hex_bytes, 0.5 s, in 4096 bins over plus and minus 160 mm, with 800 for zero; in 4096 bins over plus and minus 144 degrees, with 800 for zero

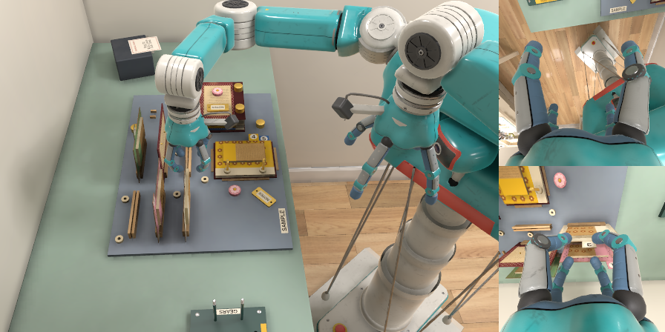R -101 694 623, 1 100 0, -69 1 -73, 44, tips 0 -29 123, 28 0 123, 0 29 123, -28 0 123. L 220 486 430, 0 100 0, -66 0 75, 126, tips 0 73 123, 73 0 123, 0 -73 123, -73 0 123. Base. Camera 883, 2 75 66, 100 -3 0

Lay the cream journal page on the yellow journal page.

80A8A38797FD7FB7EBA62800800800800800800800800800800800800804800801800800800000800800800800800800800800800800800800800800800
